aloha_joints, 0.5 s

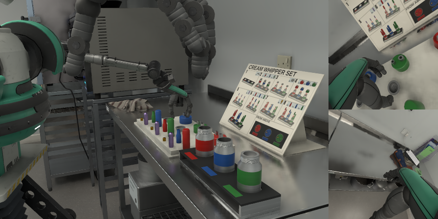R joints 121 95 -73 121 -90 101 -146, 339 -403 398, -1 0 -100, 98 -19 -1, 96, tips 15 -12 123, 21 106 124, 4 106 125, -13 107 122, -28 104 102. L joints 29 87 -39 90 65 -46 38, 477 566 81, 0 0 -100, -90 -43 0, 53, tips 15 -13 124, 24 -80 125, 6 -81 125, -10 -40 66, -21 -39 59. Torso joints 343. Base. Camera 351 -692 426, 5 97 -25, 100 -6 -3
[0.507, 1.527, -0.688, 1.566, 1.141, -0.802, 0.667, 0.55, 0.015, -0.013, 0.124, 0.024, -0.080, 0.125, 0.006, -0.081, 0.125, -0.010, -0.040, 0.066, -0.021, -0.039, 0.059, 2.109, 1.662, -1.270, 2.110, -1.579, 1.762, -2.550, 1.00, 0.015, -0.012, 0.123, 0.021, 0.106, 0.124, 0.004, 0.106, 0.125, -0.013, 0.107, 0.122, -0.028, 0.104, 0.102, 0.343, 0.000, 0.000, 0.000]

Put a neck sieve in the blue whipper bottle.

[0.490, 1.508, -0.702, 1.543, 1.124, -0.768, 0.672, 0.55, 0.015, -0.012, 0.124, 0.024, -0.080, 0.125, 0.006, -0.081, 0.125, -0.010, -0.040, 0.066, -0.021, -0.039, 0.059, 2.109, 1.662, -1.270, 2.110, -1.579, 1.762, -2.550, 1.00, 0.015, -0.012, 0.123, 0.021, 0.106, 0.124, 0.004, 0.106, 0.125, -0.013, 0.107, 0.122, -0.028, 0.104, 0.102, 0.343, 0.000, 0.000, 0.000]
